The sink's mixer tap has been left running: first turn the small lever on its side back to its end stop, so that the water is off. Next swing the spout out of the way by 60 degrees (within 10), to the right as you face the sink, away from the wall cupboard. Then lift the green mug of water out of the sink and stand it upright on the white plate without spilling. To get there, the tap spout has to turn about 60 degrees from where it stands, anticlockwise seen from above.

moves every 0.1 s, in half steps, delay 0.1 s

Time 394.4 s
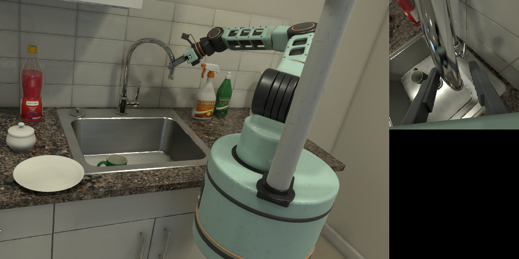C524 R489606627424564508510500599044e598543556

hold
hold
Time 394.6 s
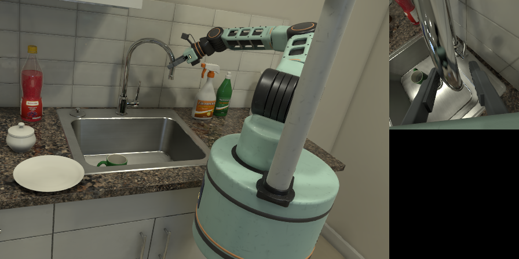C524 R489606627424564508510500599044e598543556

hold
R527498497
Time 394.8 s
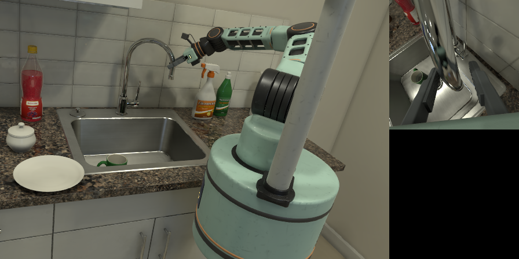C524 R488606627424564508510500599044e598543556

R555496493
R588496484499500498500
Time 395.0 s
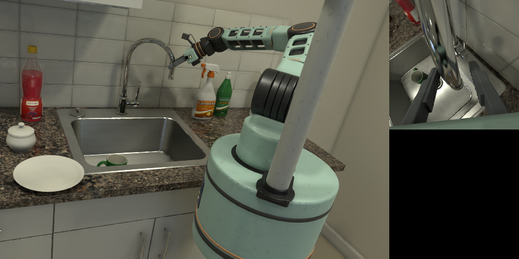C524 R490606627424565508510500599044e598543556

R598504472499500496486
R569524448499500490500
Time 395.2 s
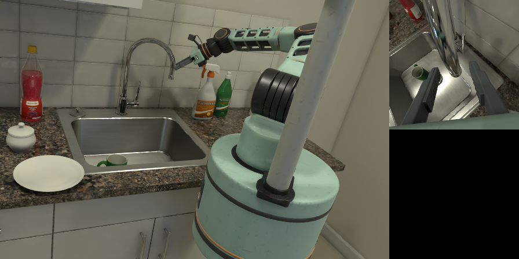C524 R500606625425565508510500599044e606541553

R524548424498498484500
R479564405498498477500
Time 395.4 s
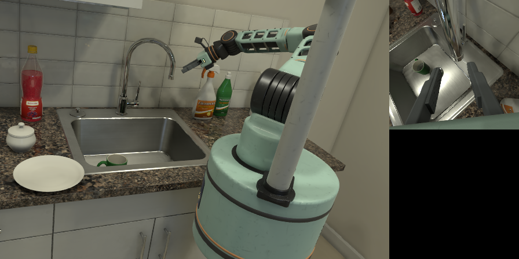C524 R504609620427568508510500599030e609538550

R453574398498500475500
R440576396498500475500
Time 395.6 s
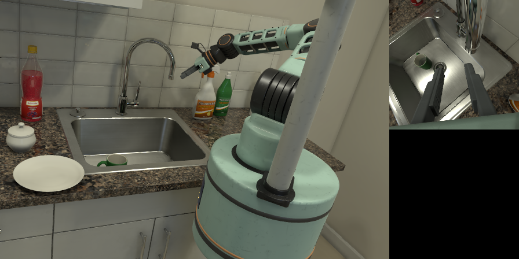C524 R501613613431572507510500600030e608536550

R437578395498500475500
R435578394497500473500
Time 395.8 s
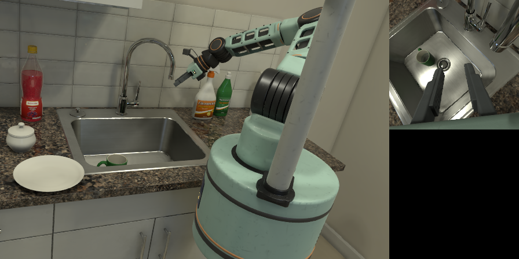C524 R495622603437577506510500600030e599527551

R436578395497500473500
R436576395497500473500
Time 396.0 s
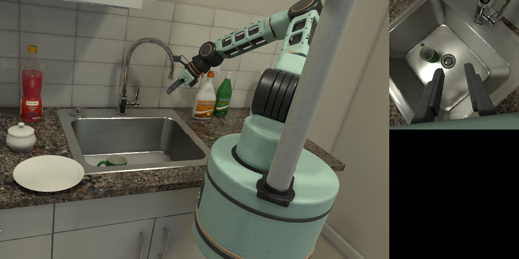C524 R491627596441581506510500600030e594524551

R437576395498500475500
R437574395498500475500
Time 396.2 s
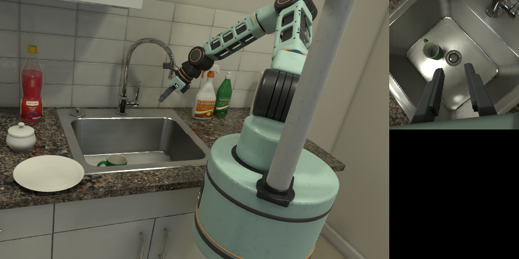C524 R484635585449586505510500600030e575517552

R437574395498500475500
R436574395497500473500
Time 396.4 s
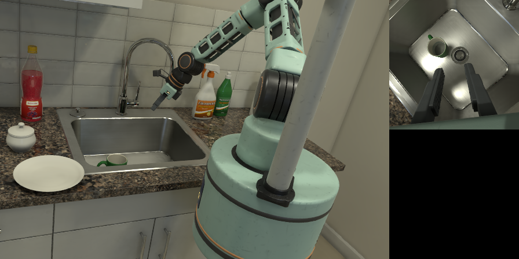C524 R479641576455589504510500600030e560514550

R436576395499500473500
R436576397499500473500
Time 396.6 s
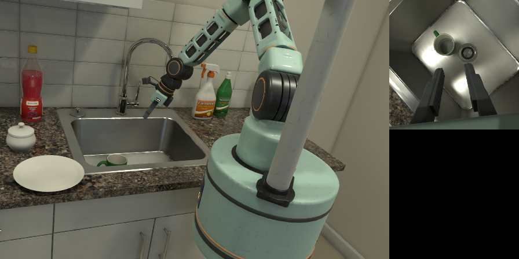C524 R475646570460592503510501600030e552513549

R437576399499500473500
R440586413498500471500
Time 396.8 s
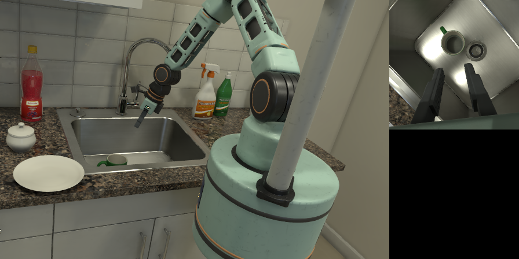C524 R468654559469595503510500599030e528513542

R443600433497500467500
R452610466497500463500
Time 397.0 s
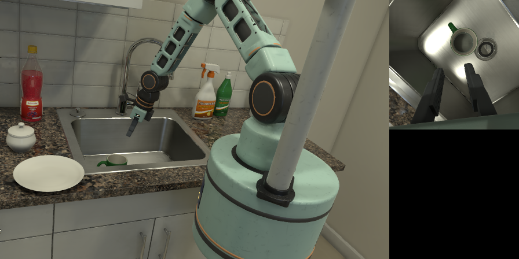C524 R464660554475597502510500599030e521515540

R463612496497500461500e390612477
R476594517497500467500
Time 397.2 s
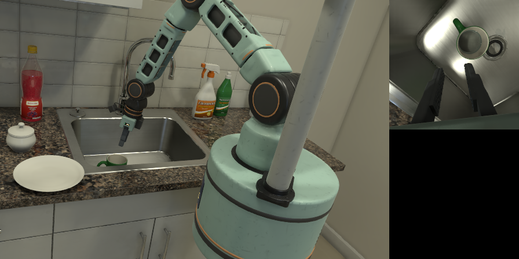C524 R460669552486599501510500599030e508522536

R486572522498500475500
R495542517499500485500
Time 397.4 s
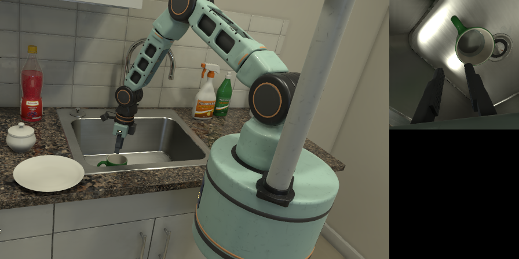C524 R458677553495600500510501599030e501531535

hold
hold
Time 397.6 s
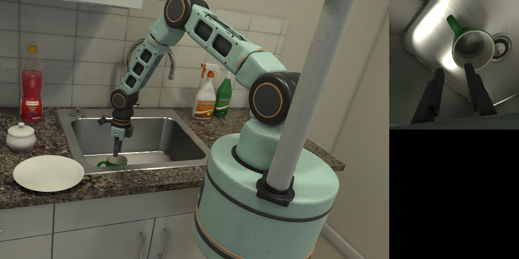C524 R458681555500600500510500599030e498538535

hold
hold
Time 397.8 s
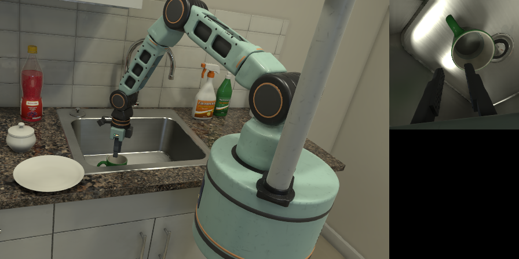C524 R458681555500600500510500599030e498538535

hold
R500498500
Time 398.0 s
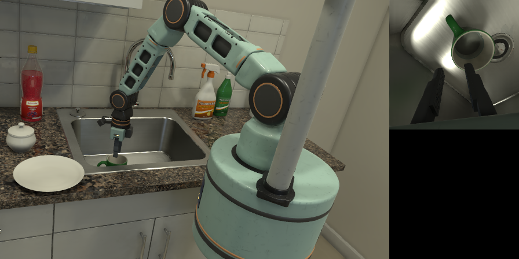C524 R458681555500600500510500599030e498538535

hold
R501498502
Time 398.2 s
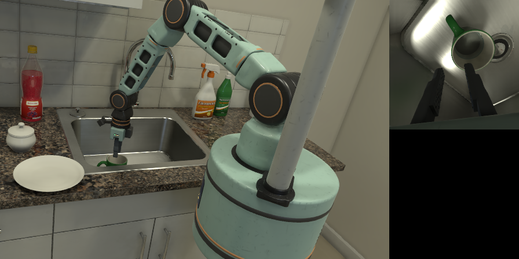C524 R458681555500600500510500599030e498538535

hold
hold
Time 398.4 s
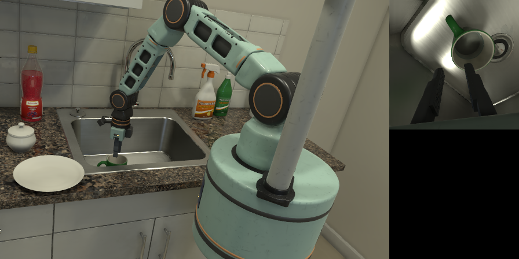C524 R458681555500600500510500599030e498538535

hold
R500524500
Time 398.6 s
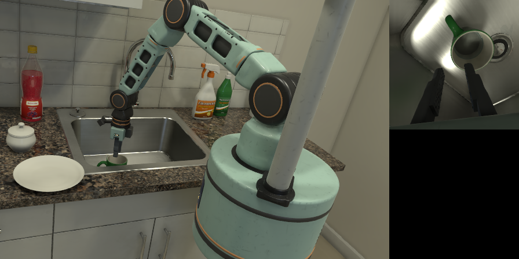C524 R458681555500600500510500599030e498538535

R500548500
R500574500
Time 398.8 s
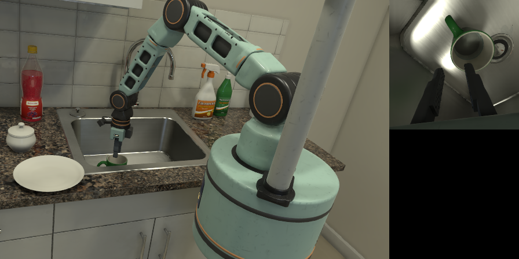C524 R457683555500600500510500599030e498538535

R498584501
R499580498
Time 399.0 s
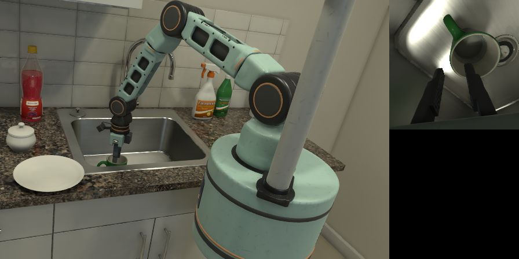C524 R457691555500600500510500599030e496547536

R499568498
R500542500
